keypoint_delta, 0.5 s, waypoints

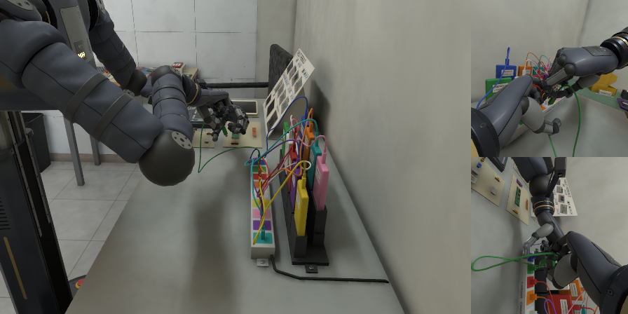R -28 363 938, 51 86 -4, 45 -22 87, 0, tips 17 37 106, 19 53 109, 7 45 62, -10 43 56, -22 42 51. L -24 385 936, -21 48 -85, -76 47 45, 44, tips 15 -6 120, 15 -87 121, 6 -44 74, -10 -40 66, -21 -39 60. Base. Camera 1265, 0 44 90, 100 -1 0

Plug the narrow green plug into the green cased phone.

R609432537456520500455524511t502516491i504484489m500500500r500499500l501499501 L523473566501520517504516506t499499500i500500500m499500500r500500500l500499499
